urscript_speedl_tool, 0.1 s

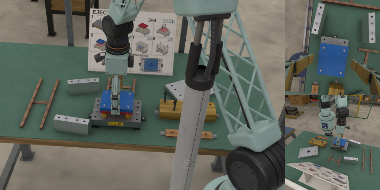R -54 967 1172, 1 100 0, 3 0 100, 156. Base. Camera 1069, 3 63 78, 100 -5 0

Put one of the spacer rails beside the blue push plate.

speedl(in_tool([0.000, 0.000, -0.021, 0.00, 0.00, 0.00]), a=5)
rq_move(29)
set_base([0.000, 0.000, 0.00])
